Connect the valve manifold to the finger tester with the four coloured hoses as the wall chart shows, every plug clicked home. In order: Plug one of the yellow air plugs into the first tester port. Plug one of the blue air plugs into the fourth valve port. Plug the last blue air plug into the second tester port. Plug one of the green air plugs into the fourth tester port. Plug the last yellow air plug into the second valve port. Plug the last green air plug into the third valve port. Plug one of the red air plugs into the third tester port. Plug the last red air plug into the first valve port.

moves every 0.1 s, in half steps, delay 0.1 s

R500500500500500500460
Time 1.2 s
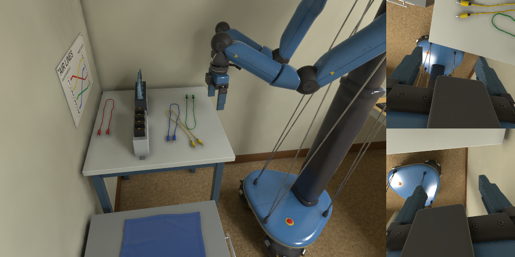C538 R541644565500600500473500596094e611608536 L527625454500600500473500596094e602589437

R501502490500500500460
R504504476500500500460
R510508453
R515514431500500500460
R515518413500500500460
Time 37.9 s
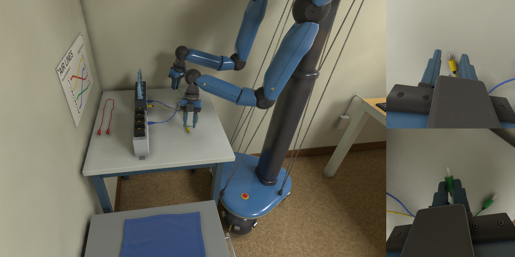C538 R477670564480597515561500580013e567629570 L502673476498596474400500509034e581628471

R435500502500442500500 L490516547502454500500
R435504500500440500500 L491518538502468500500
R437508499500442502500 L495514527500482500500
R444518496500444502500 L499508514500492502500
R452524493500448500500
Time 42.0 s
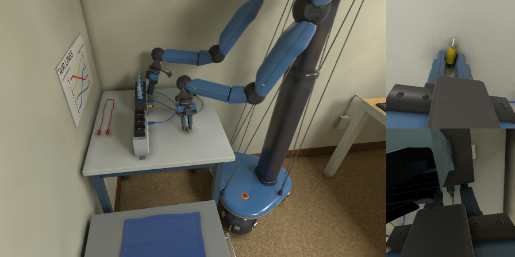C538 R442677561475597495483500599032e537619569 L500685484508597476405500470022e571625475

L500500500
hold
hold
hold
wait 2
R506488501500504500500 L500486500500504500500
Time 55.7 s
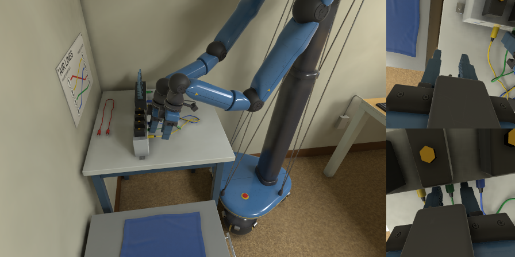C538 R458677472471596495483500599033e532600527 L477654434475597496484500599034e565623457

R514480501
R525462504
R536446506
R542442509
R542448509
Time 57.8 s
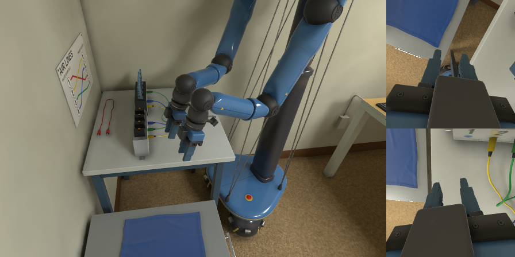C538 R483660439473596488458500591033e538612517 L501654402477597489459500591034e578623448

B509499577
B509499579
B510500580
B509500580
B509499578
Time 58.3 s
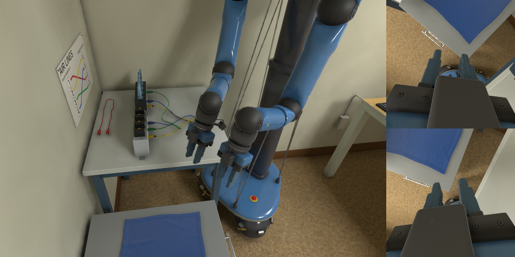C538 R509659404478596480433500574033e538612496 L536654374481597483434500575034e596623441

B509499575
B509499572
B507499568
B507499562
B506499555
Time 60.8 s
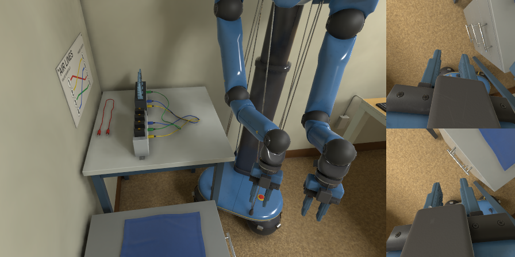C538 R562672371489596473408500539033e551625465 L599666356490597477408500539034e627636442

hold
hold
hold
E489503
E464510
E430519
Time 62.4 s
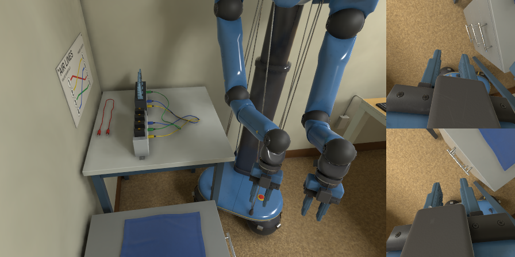C538 R562672371489596473408500539033e551625464 L599666356490597477408500539034e627635442

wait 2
R492488506500498500500 L500488502
R480472514 L500474502
R465452525500496500500 L500458502
R451438533500492500500 L500446502
R443428537500492500500 L502454502
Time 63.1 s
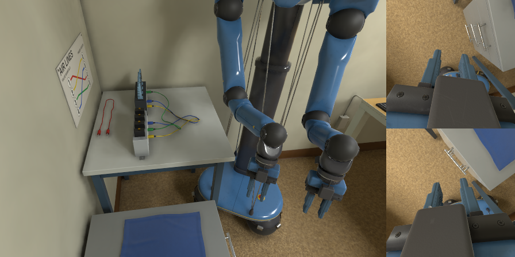C538 R558666374489595472407500537033e549627467 L600661356490597476408500539034e627635440

R439426538498492500500 L502468500
R435436542494492500500 L500484500
R429450544494492502500
R419472550492492502500
R413488554490492502500
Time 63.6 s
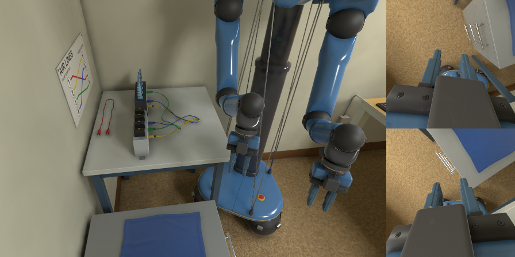C538 R541649385491594468404501529033e541632474 L600654356490597477408500539034e626633438

R409496556490492504500
R407498554490492508500
R409500554488492508500
R409502556488492510500
R409502556490492512500
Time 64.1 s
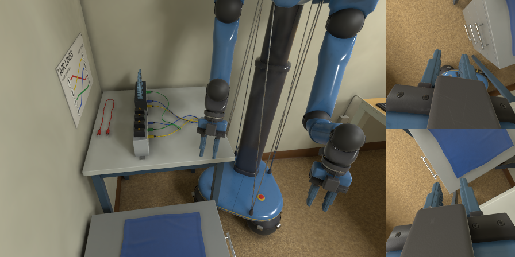C538 R516647400490590457402500521033e534638491 L600654356490597477408500539034e626633438

R409500554492492514500
R409498556494492514500
R409500556496492514500
R409502556500492516500
R407500558502494516500
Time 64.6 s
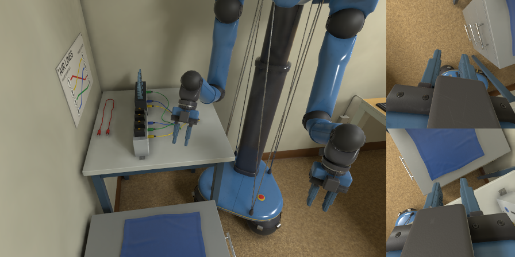C538 R491647416484585450401489513033e531641504 L600654356490597477408500539034e626633438

R409500558504494514500
R409502558508494512500
R409502560510494510500
R409502560510494508500
R409502560512496504500
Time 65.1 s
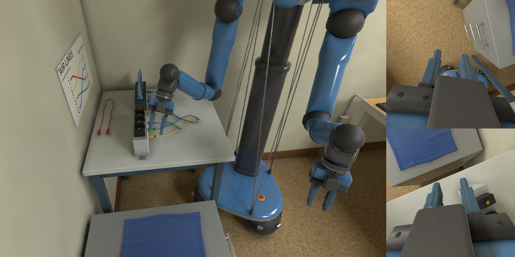C538 R466648432477585453403477505033e527641507 L600654356490597477408500539034e626633438

R411500560514496502500
R413500560514494498500
R413502560514494496500
R413500560514496494500
R413500560512494492500
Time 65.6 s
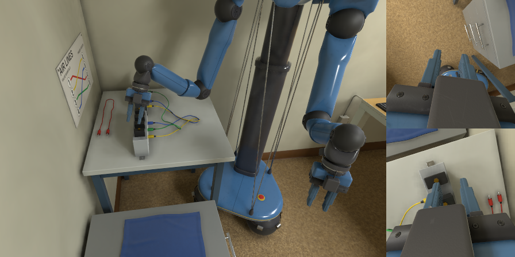C538 R442648449480590462403477497033e513638504 L600654356490597477408500539034e626633438

R416500562512492492500
R418500562510492490500
R423508556508494488500
R431520550508494490500
R447540539508494490500
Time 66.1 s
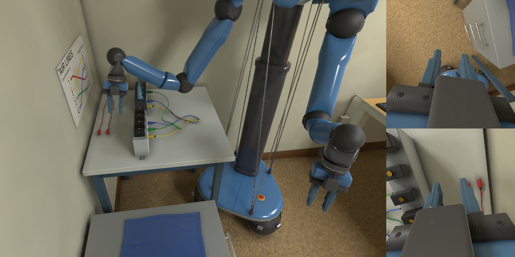C538 R419649465492595469401488488033e492629504 L600654356490597477408500539034e626633438

R461558531506496490500
R467570527504498492500
R469574523504498494500
R473570521502496496500
R475564521502496496500
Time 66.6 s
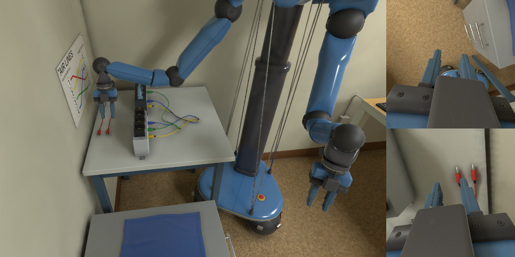C538 R407665474502596474401498484033e483623506 L600654356490597477408500539034e626633438

R480550514
R488532510
R494514506
hold
hold
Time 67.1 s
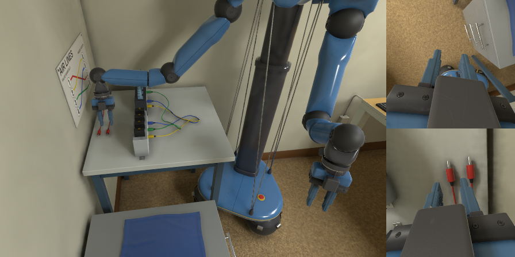C538 R403677478505597474402500482033e479620507 L600654356490597477408500539034e626633438

hold
R502512496500500500488
R502522494
R502532490
R502536490502502500500
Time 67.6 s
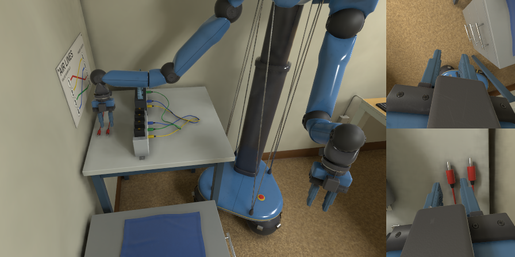C538 R403679477505597474402500482033e479620507 L600654356490597477408500539034e626633438

R502528492
R500514496
R500506498
hold
hold
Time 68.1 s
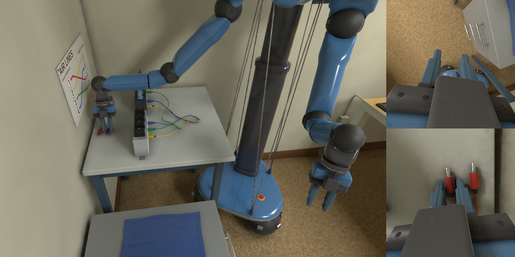C538 R403685476505597475402500483021e478619506 L600654356490597477408500539034e626633438

R500500500500500500479
hold
hold
hold
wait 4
R502486500
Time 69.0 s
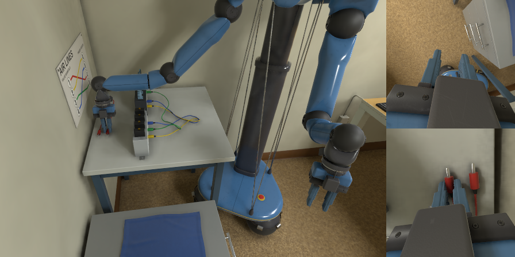C538 R403685476504597475402500483013e478619506 L600654356490597477408500539034e626633438

R500470500500502500500
R498448500500506502500
R500430500498510502500
R500418500498510504500
R498414502498512506500
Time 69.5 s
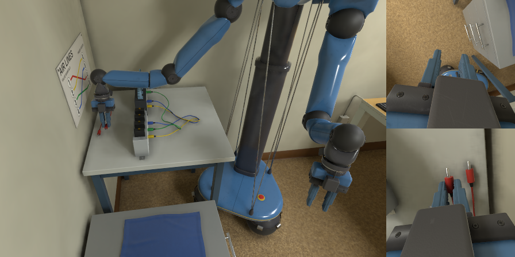C538 R403675476502597475401499487013e480621506 L600654356490597477408500539034e626633438

R504420508498514508500
R512428518498518510500
R529444539498524510500
R546460561498530508500
R558472573500536508500
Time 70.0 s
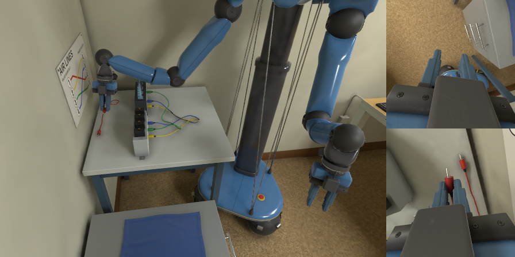C538 R406654480489596474401490503013e486626508 L600654356490597477408500539034e626633438

R568480574500538508500
R578494564500538506500
R587506550498538504500
R595516536498538502500
R601520528498538500500
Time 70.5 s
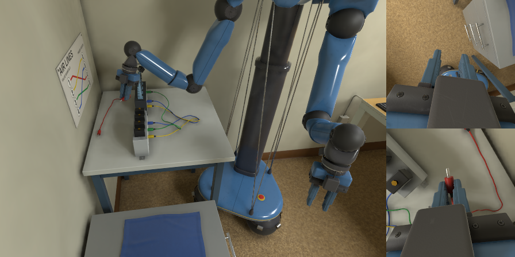C538 R426650497474594479409483537013e508637515 L600654356490597477408500539034e626633438

R603522521496536498500
R601524524496536496500
R593526532496538494500
R575528544496538492500
R546530565496536492500
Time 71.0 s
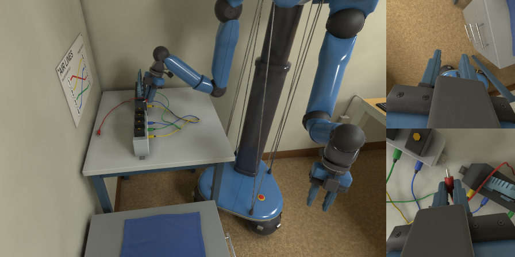C538 R453656504470594486427486567013e538643518 L600654356490597477408500539034e626633438

R518532586498536490500
R500534598498538490500
R493536602496538490500
R491536604496536492500
R491534604498536494500
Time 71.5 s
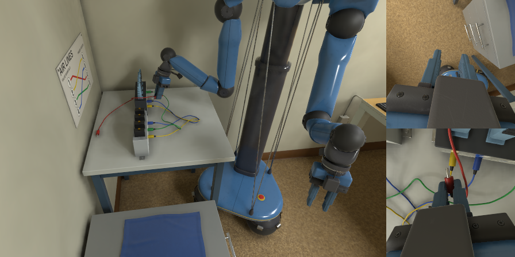C538 R458665527474596492454495589013e544642516 L600654356490597477408500539034e626633438

R488534592498534494500
R480534577498528496500
R469530547498518500500
R462524519500510502500
R470516503
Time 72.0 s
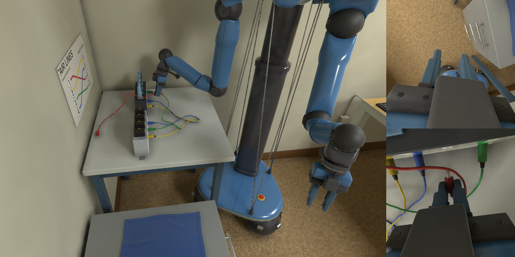C538 R454675549476597495480500598013e536643519 L600654356490597477408500539034e626633438

R480510498
R490504498
hold
hold
hold
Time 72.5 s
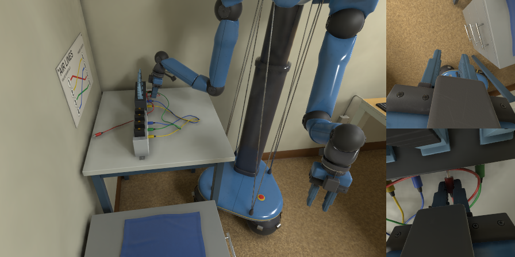C538 R449677549475597496482500598013e533642520 L600654356490597477408500539034e626633438

hold
hold
hold
hold
R496500500498500500500
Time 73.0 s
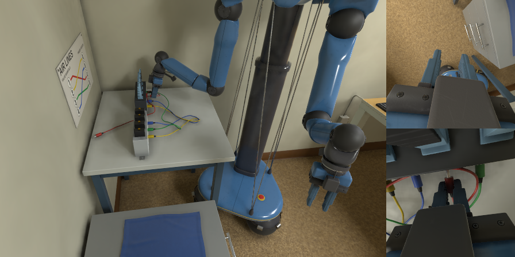C538 R449677549475597496482500598013e533643520 L600654356490597477408500539034e626633438

R492502498
R488502496
R486502496
R480502498
R474502497
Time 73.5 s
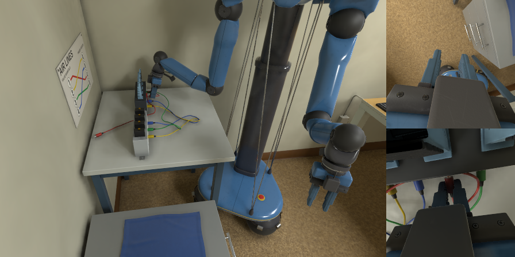C538 R448677549476597495482501598013e532642520 L600654356490597477408500539034e626633438

R472502497
R472502497
R472504497
R472504497
R478502499
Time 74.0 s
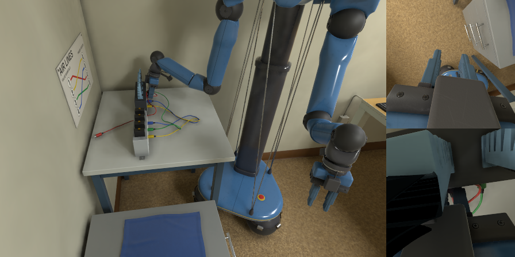C538 R444677548477597495482501598013e528642522 L600654356490597477408500539034e626633438

R484502500
R492502502
R496502502
R496502502
hold
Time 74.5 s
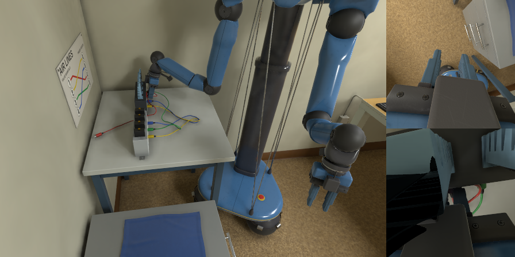C538 R444677548476597495482501598013e529642521 L600654356490597477408500539034e626633438

hold
R500504502
R504504504500500504500
hold
hold
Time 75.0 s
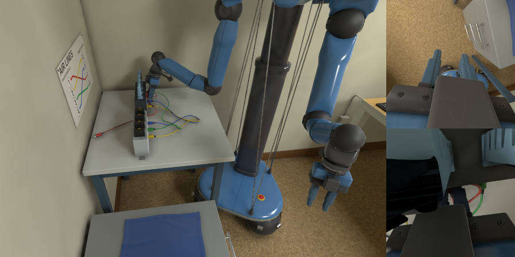C538 R444677548474596495481500598013e530642521 L600654356490597477408500539034e626633438

hold
R502504504502500498519
hold
hold
R500502502
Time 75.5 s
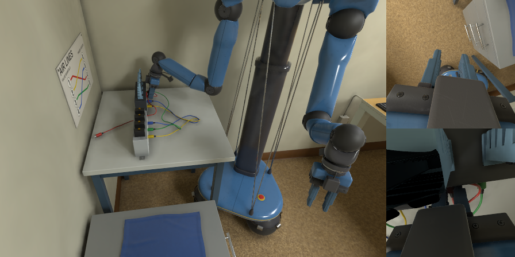C538 R445678548474596495481500598022e531642521 L600654356490597477408500539034e626633438

hold
R500496500
R504486500
R510472502
R516450504500500504500
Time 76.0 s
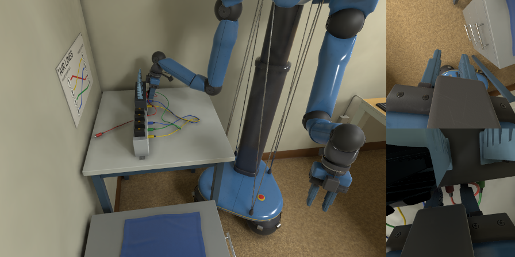C538 R445677549474597496481500598032e530642521 L600654356490597477408500539034e626633438

R516432504500500508500
R512420500502498512500
R506414494506498518500
R494410484506496520500
R481406474507492522500
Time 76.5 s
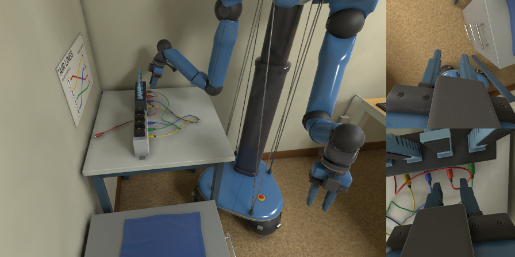C538 R448660549467594497481497598032e532642521 L600654356490597477408500539034e626633438

R473406467509488522500
R469412461509486522500
R459430447505486522500
R450454433502486520500
R444476419502486518500
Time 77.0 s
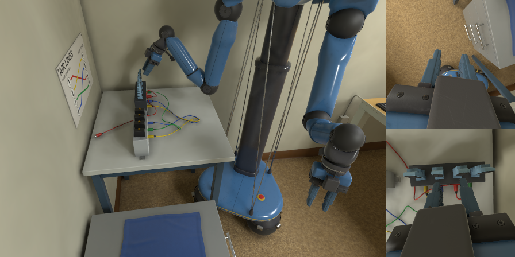C538 R441634538447585499473484595032e525642522 L600654356490597477408500539034e626633438

R440492411500484516500
R438498408498484514500
R436500406496484510500
R438498406496484504500
R438498406496486500500
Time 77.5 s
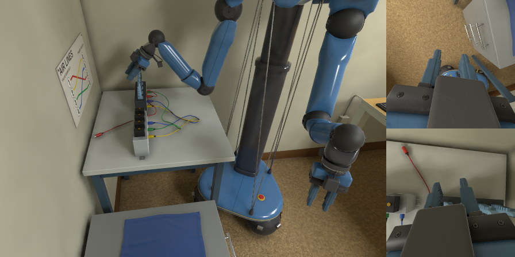C538 R424631514437577491462479590032e519641518 L600654356490597477408500539034e626633438

R440500405496486494500
R440502407498486490500
R442502409500486486500
R446506413500486482500
R456522427502488480500
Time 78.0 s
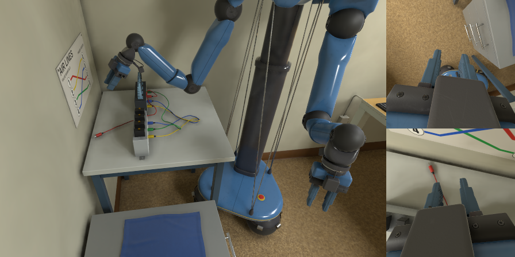C538 R407631488444581482449484585032e501634511 L600654356490597477408500539034e626633438

R469542445503492478500
R481564466505494478500
R492580484505496478500
R498588492503496478500
R498588492503494478500
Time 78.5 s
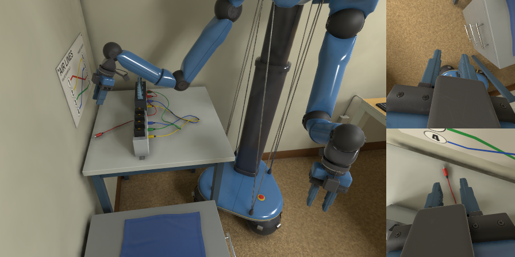C538 R400642475461590481441491580032e490628505 L600654356490597477408500539034e626633438

R496588492506494482500
R498588490506496486500
R498584490504496488500
R496576490502496492500
R496556494
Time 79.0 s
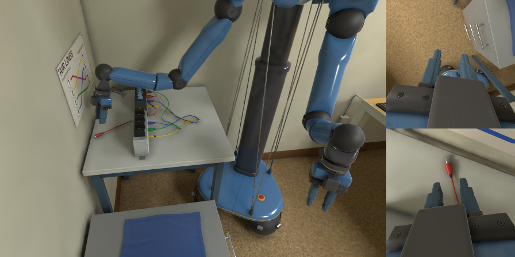C538 R399669472480597484436499577032e487625503 L600654356490597477408500539034e626633438

R498536498
R500516500
hold
hold
hold
